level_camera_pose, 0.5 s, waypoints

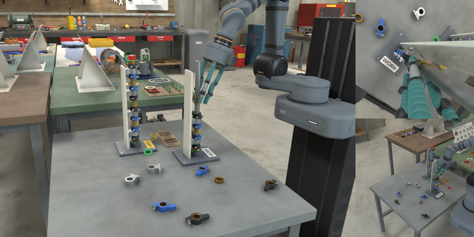R 86 297 1043, -34 93 -12, -88 -36 -33, 30. Base. Camera 529, 0 34 94, 100 -1 0
R522574511466593488412464467030 B500500500

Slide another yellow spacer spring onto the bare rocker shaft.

R522583511466593488413464468025
